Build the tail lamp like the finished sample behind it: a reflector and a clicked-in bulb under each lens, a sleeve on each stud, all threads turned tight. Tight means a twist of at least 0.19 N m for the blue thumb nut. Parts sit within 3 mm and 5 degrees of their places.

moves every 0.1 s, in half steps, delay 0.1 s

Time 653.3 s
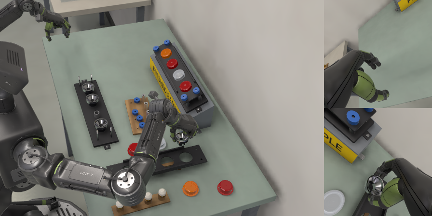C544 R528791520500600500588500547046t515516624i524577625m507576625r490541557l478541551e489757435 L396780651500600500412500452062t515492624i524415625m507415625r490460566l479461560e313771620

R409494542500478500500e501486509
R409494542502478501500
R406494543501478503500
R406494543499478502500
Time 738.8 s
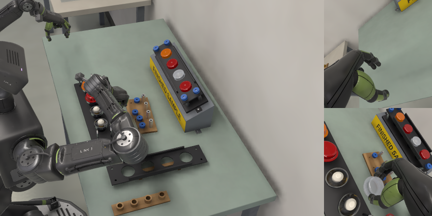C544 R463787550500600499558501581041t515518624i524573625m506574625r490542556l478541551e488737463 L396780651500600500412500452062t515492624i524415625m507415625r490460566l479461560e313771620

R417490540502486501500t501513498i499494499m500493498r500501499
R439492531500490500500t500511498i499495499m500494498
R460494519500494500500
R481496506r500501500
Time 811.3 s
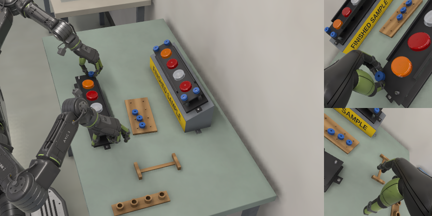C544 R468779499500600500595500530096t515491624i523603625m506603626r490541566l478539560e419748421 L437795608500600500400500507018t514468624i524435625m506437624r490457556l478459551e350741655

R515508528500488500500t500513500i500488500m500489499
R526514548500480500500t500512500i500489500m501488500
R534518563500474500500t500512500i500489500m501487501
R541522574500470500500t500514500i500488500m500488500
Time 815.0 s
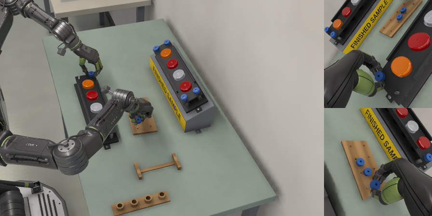C544 R489796542500600500562500579017t515531624i524564625m507562625r491540559l479540553e442748454 L437795608500600500400500507018t514468624i523435625m506436624r490457556l478459551e350741655

R419462457500532500500m499495498r499501499l500501499e468470453
R423470460498530500500e471476462
R436478467498524500500e477482473
R453486476500518502500i498490497r500501499l500501499e484488484
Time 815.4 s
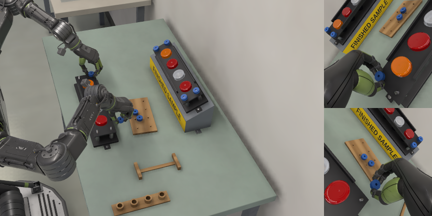C544 R472788534501600501578499562017t515531624i524564625m506562625r490542557l478541552e435741443 L437795608500600500400500507018t514468624i523435625m506436625r490457556l478459551e350740655

R475490489500510502500
hold
hold
R498498500
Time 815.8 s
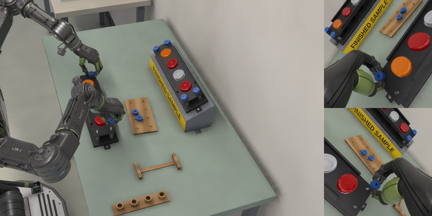C544 R466786530500600500583500555017t515531624i524564625m506562625r490542556l478542551e433739441 L437795608500600500400500507018t514468624i523435625m506436625r490457556l478459551e350741655

R496500499
R494508497
R492518497
R492524497
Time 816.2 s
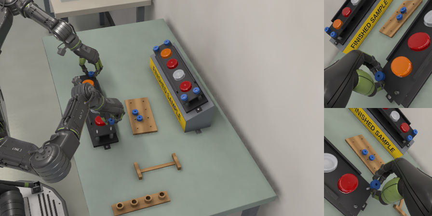C544 R466787530500600500583500555017t515531624i524564625m506562625r490542556l478542551e433740441 L437795608500600500400500507018t514468624i523435625m506436625r490457556l478459551e350741655

R494526499
R496522499
R498518500
R498510500
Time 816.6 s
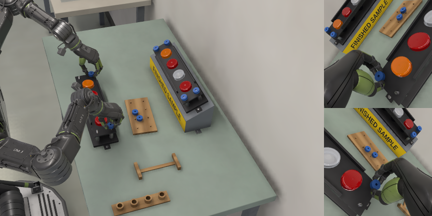C544 R465793530500600500583500556017t515531624i524564625m506562625r490542556l478542551e434743440 L437795608500600500400500507018t514468624i523435625m506436625r490457556l478459551e350741655

hold
hold
R496500499500524500500t503521493i498486496m500493497 L498498500500534500500t502483495i498513496m500508497r500500501
R496498499500546500500t504526490i497484494m500490496 L498500502500568500500t503477492i498516495m500511496
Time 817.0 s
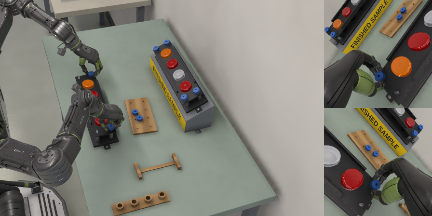C544 R465794530500600500583500555017t515531624i524564625m506562625r490542556l478542551e434743440 L437795608500600500400500507018t514468624i523435625m506436625r490457556l478459551e350741655

R498498502498556500500t504526490i497483494m500489496r500501500e510470544 L498500502500582500500t504476491m500511495e506552517
R498498500500560500500t505526490 L498500502500586500500m500512495r500500499
R498498500500562500500t506526490 L496500501500588500500
R498498500500564500500e512470564 L496500501500594500500
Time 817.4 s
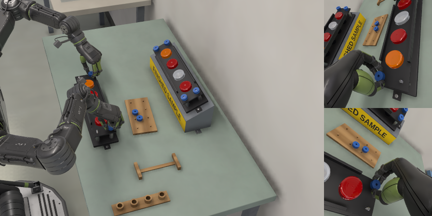C544 R465794530500600500598500520016t513532624i524563625m506562625r490543556l478542551e436738448 L437795608499600500419499559016t514467624i524435625m506437624r490457556l478459551e351749657

R498498500498568500500 L496500501500602502500
R498498500498574500500 L496502499500608502500
R498498500500576500500 L496502499500610502500e592514459
R498498500500576500500e505486569 L494502499500612502500
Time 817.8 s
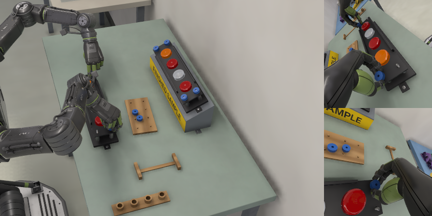C544 R465794530500600500595500469016t514531624i524563625m506561625r490543556l478542551e439732462 L437795608500600500480500598016t514467624i524436625m506436624r490457556l478459551e365755654

R498498500500576500500e495474570 L494502499502612500500
R498498500500568500500e492476561 L494502501502602500500
R498498500500560498500e489476553 L494502501502590502500
R498498498500554498500t506528489m500491496 L494502499502582502500e547472448
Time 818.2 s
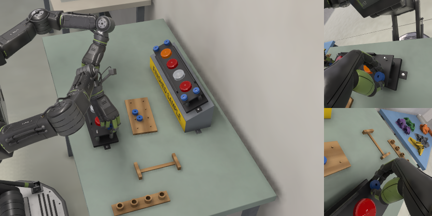C544 R465794530499600500565501424016t514531624i524563625m506561625r490543556l478542551e439728476 L437795608501600500556500583016t512468624i524437625m506437624r490457556l478459551e382756643

R498498498500554500500e495492540 L494502499502580502500t507475491m499511496e534432440
R498498498500554502500e490488543 L494502501502582500500e529414433
R500498498500548500500t504520493i498489496m499494497 L494500503502574502500t505481494i498508497m500506497e520428438
Rt501506498i499497499m500498499 Lt500494498i500502499m501501499
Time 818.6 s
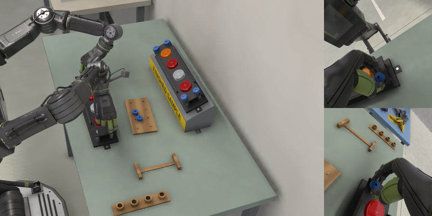C544 R465794530499600500529500404016t515531624i524563625m507561625r490543556l478542551e437725486 L437795608500600500593500536016t513470624i524438624m505439624r490457556l478459551e390744631

R500498498500502500500t500499500i500501500m500501500 L494502503502506502500t498501500i500498500m501498500
R498498498500494500500t500497500i500504500m500504500 Lt499502499i500496500m500496500
Rt500496500i500506500m500506500 Lt500505500i500494501m500494501r500500501
Rt501494500i500507500m500509500r500500503l500500503 L498500500t502505500i500494501m500492501r500501502l501502503
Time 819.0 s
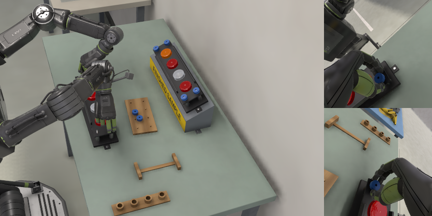C544 R465794530500600500520500402021t514528624i524564625m506562625r490543556l478542551e436725487 L437795608499600500598501521022t511474624i523436624m506437624r490457556l478459551e391739627

Ri500504500r500498506l501498505 Lt504504500m500495501r500502506l501502505
Rt501498500i500502500r500499504l501497506 Lt503501500i500498500r500501504l500501504
Rr500498505l500499503 Li500498500r500503504l500500502
Rl500500502 Lm500499500r500502504l500500502
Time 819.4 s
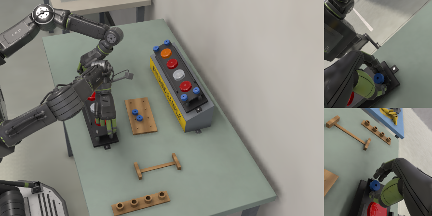C544 R465794530500600500521500402034t515522624i524571625m506571625r490542561l479540556e436725487 L436795608499600500598501522033t515478624i523431625m506430625r490459561l479461555e391739627

R498500498r500499503l500500502
Rr500500502 Ll500500502
Lr500499501
Rr500500501l501500501 Lr500499501l501500502
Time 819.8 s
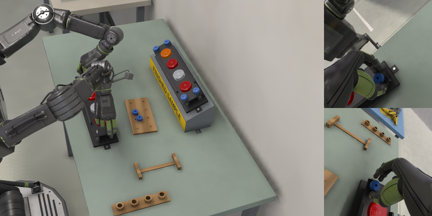C544 R465794530500600500521500402034t515523624i524571625m506571625r490541565l478540559e436725487 L437795608499600501598501522034t515478624i523429625m506429625r490460565l478461558e391739627

Lr500499501
R498498500500490500500 L500496498500490498500
R500498500500476500500 L501496496500474498500e498496502
R500496502500448500500 L500496498500448500500
R498496500500416500500e492484453 L500496498500420500500
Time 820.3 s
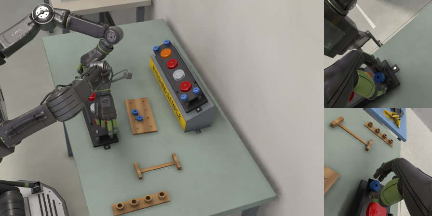C544 R465795530500600500533500406034t515523624i524571625m506571625r490540566l479540559e436724484 L437795608500600501594500535034t515478624i523429625m506429625r490460566l479461559e390739628

R498496500500398500500 L498498500500404498500e456524563
R496498499500394500500 L496496499502398498500e442532575
R496498499502394500500 L496498499500398500500e432532574
R498496498502394500500 L500496498500398498500
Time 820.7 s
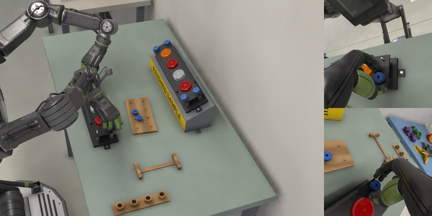C544 R465795530500600500584500446034t515523624i524571625m506571625r490540566l479540559e435722472 L437795608499600502556499583033t515478624i523429625m506429625r490460566l479461559e382743639

R501500496500394500500e491536396 L500500498500398498500
R501500496500394500500 L500500498500398500500m500500501
R498500498500398500500 L498496500500402500500
R498500498500406500500e489550430 L496496498500410498500
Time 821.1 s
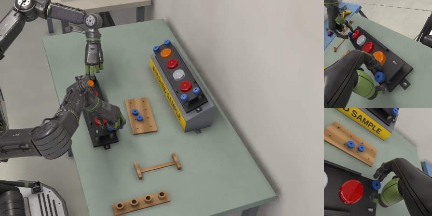C544 R465794530500600500597500523034t515523624i524571625m506571625r490540566l479540559e433730450 L437795608499600501483499599033t515478624i523429625m506429625r490460566l479461559e365743650

R500500498500412502500 L498496498500414498500
R500498498500416502500 L498496498500420500500e454454494
R500500498502420500500 L500498498500424500500
R500498498502424500500e518562488 L501498496500428498500e478430469
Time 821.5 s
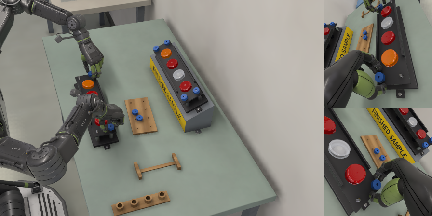C544 R465794530499600499562501579034t515523624i524571625m506571625r490540566l479540559e431740438 L437795608498600501427498568033t515478624i523429625m506429626r490460566l479461559e352736652

R500498498500428500500e526570501 L499496496500432498500
R498500498500432500500e527566512 L498496498500436500500
R498500500500432500500 L498498498500436502500e506440450
R498500500500430500500e526532534 L498498498500434500500e515464464
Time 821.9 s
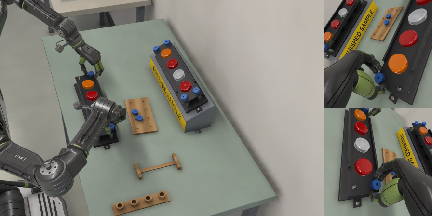C544 R465794530500600500513500599034t515523624i524571625m506571625r490540566l479540559e436753437 L437795608499600501403498524033t515478624i523429625m506429626r490460566l479461559e349720643

R498498502500428500500 L498500500500432500500e521482477
R498500502500422500500 L498498502500426500500e532498486
R498498502500410500500 L500498502500412500500e551514493
R498498500500398500500 L500498500500400498500e570526491
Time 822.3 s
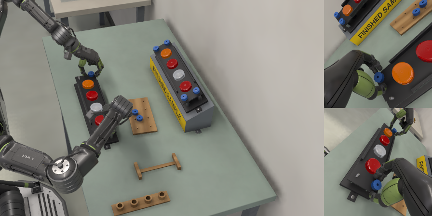C544 R465794530499600500460500591034t515523624i524571625m506571625r490540566l479540559e442758446 L437795608498600501404498473033t515478624i523429625m506429626r490460566l479461559e354715638

R498498500500394500500e530496595 L500498500500396498500e580532486
R498498500500392500500 L498498500500398500500
R498498500500392498500e516488597 L498500500500398500500
R496500499500398498500e503458585 L496500498500402500500
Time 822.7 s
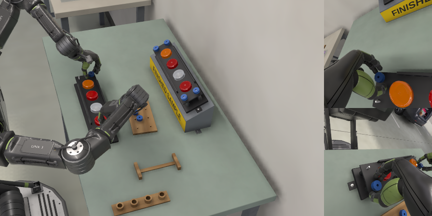C544 R465794530499600501407499537034t515523624i524571625m506571625r490540566l479540559e448758466 L437795608499600500448499415033t515478624i523429625m506429626r490460566l479461559e369720633

R496496499498410498500e488420575 L496498498500414500500
R498494500498422498500e477410568 L496498499500426502500
R500494500500438498500t500510500i500490500m500490500e477430553 L498498502500440502500t500490500i500510500m500511499
R500498500500462500500t500512500i500488500m500489500 L498500502500464500500t500489500i500511500m500512499
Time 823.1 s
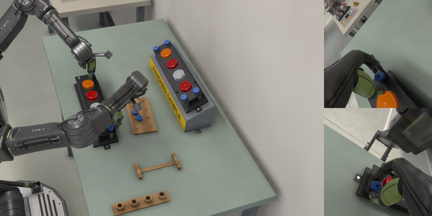C544 R465794530500600500405500470034t515523624i524571625m506571625r490540566l479540559e446745482 L437794607499600500511500401033t515478624i523429625m506429626r490460566l479461559e381720622

R498500498500482500500t500510500i500492500m500489500e496486518 L498500500500484500500t500489500i500510500m500506500
Rt500504498i499501499m500501499 L498498498500494500500t500499499i500502499m500501499
Rt501515494i498497497m499497496r500500497l500500498 Lt502488496i499506498m499506497r500500498l500500499
Rt502526490i498492496m499492495 Lt503478492i498512496m499512495r500500497l500500497
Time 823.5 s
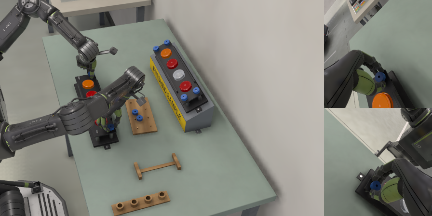C544 R465794530500600501412500453020t515528625i524562625m507563626r490540566l479540559e444739486 L437794608499600500529500404019t514471625i524436626m507437626r490460566l479461559e383720620

Rt502525490i499491497r500500497l500500497 Lt503474490i497514495m499513494
R496496499498518500500t502525490i499489497m500489496r500500497 L498498498500520500500r500500497l501500498
R494496499500560500500t502525491r500500497l501501498 L498498498500558498500t504474490i498515495m500513494r500500497l501499498
R494498497500592500500r500500497l501501498 L498496498498588498500m500513495l501499498
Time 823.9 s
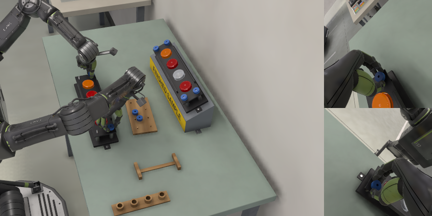C544 R466794530500600500410500457017t515531623i523562624m506564624r490540562l479540556e444740485 L437795608499600500523500403016t514469624i523436625m506439625r490460563l479461556e383720620

R496498498500604500500r500500497l500501498 L498496498498598498500r500500497l500500498
R496498499500606500500t503526490i498491497l500500498e502524407 L500496498498600500500l500500498e437508562
R496498499502606500500r500501497l500500498e497536397 L500496498500600500500r500499497l500500498
R498498498502606500500e487532395 L501496496500598498500
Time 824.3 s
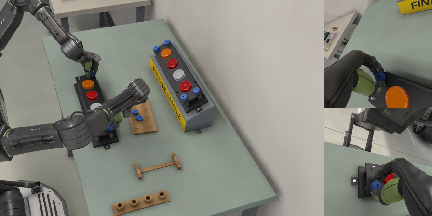C544 R465794530500600499404501527017t514530624i524561624m506563624r490540559l479541554e445742470 L437795608499600500456499410016t515469624i525437625m507438625r490460559l479460553e371720632

R498498498502606500500l500501498 L499496496498598498500
R498498500502604500500 L499496496498598498500r499499499l500499499
R498498498502600500500r499501499e459480426 L499496496498594498500e441550553
R500498498502594500500 L499496496498590500500
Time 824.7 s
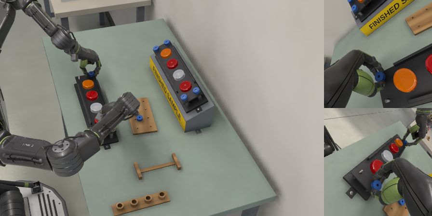C544 R465794530499600500459500591017t514531624i523561624m506563624r490541557l478542551e437744445 L437795608499600501404499472016t514469624i525437625m506438625r490458557l479459552e353731650

R500498498500590500500 L498496498498586500500t505474490m499514494r500499499l500499499
R500498498500588500500e461452473 L500496498498582500500e488568533
R500498498500582498500 L500496498498576500500e504580529
R500496498500576498500 L498496498498572500500e518578520
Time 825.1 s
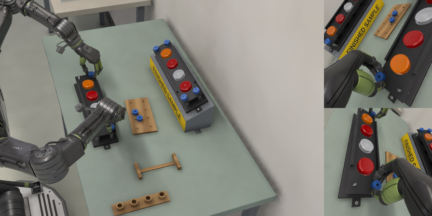C544 R465794530499600500516500599017t515531623i523562625m506564624r490542556l478542551e431738439 L437795608499600501404499527016t515469624i525437625m506439625r490458556l478458551e350741655

R501496496502574500500 L498496498500570500500e523562511
R501496496502570500500e478444529 L498496498500568500500
R501496496500568500500e495474526 L496496498500566500500t501480493i497512496m500508496r500499499
R501498496500570500500t503524491i498488496r500501500e513496526 L496498498500564500500i497513496m500509496
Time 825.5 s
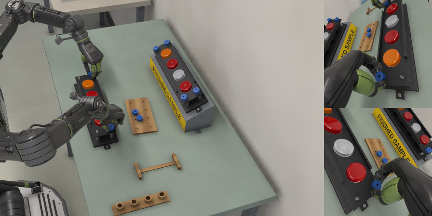C544 R465794530500600501565499576017t515532624i524562625m506564624r490542556l478542551e424724443 L437795608499600500431500572016t517469624i525437626m506440625r490458556l478458551e354754658

R500496498500582500500e528510534 L496498498500576502500t501477491i497515495m500511495
R500496498498596500500e542516550 L496498498500590502500t501474490i497516494m500512494
R500496498500602500500 L496498499500598500500
R500496498500604500500 L496498499502600500500
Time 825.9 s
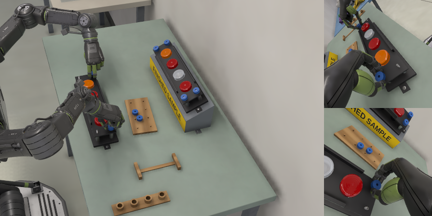C544 R465795530500600501599500517017t516531624i524562625m506563624r490543556l478542551e431724455 L437795608499600499490501599016t516469624i524437626m506439625r490457555l478458551e370758652

R498496498500606500500 L496498499502600500500t501476491m500511495e580492446
R498496498500604500500 L496498499500598500500m500512495
R499496496498578500500 L496498499500574500500t502474490m500512494
R499496496498546502500 L496498499502544502500
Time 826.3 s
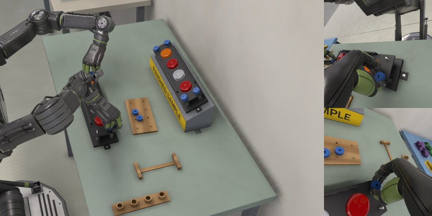C544 R465795530501600501584500445017t516531624i524562625m506563624r490543556l478542551e433720474 L437795607499600499558501581016t515469624i524437625m506439625r490457555l478458551e385757641

R497496496500530502500 L496498499502528500500
R497496496500526500500t501525490i498490496 L496498499502524500500e514492484
R496496498500526500500 L496498499502522500500e512480483
R498496498500526502500 L496498499502522500500e508472483
